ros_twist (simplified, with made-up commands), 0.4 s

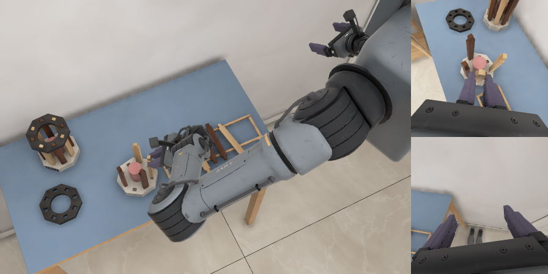R 317 -263 287, 77 -14 -62, -6 -99 15, 94. L 424 369 167, 48 39 -79, 62 -78 0, 20. Base. Camera -79 687 1493, 30 -33 -90, -70 -71 2

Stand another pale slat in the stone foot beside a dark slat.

right_twist: {linear: {x: 0.000, y: 0.000, z: 0.000}, angular: {x: 0.00, y: 0.00, z: 0.00}}
right_gripper: {position: 0.094}
left_twist: {linear: {x: 0.007, y: 0.004, z: -0.038}, angular: {x: 0.00, y: 0.00, z: 0.00}}
left_gripper: {position: 0.000}
cmd_vel: {linear: {x: 0.000, y: 0.000}, angular: {z: 0.000}}
